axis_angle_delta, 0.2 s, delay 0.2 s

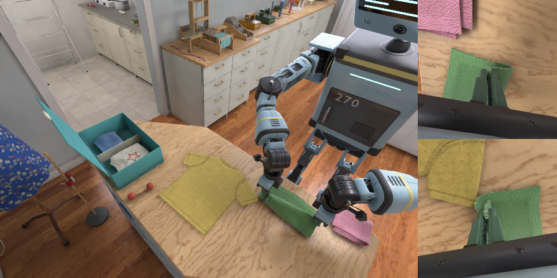R 559 -106 53, 0 0 -100, -100 -1 0, 6. L 539 107 64, 0 0 -100, 100 0 0, 5. Base. Camera 1064 49 818, -51 -50 -70, -70 72 0

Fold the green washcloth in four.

right position: -2.0 0.0 -0.5; rotation: 0.19 0.61 -0.77 0.2; gripper: 0.5
left position: -2.2 0.1 -1.0; rotation: 0.57 0.35 0.75 0.6; gripper: 0.5
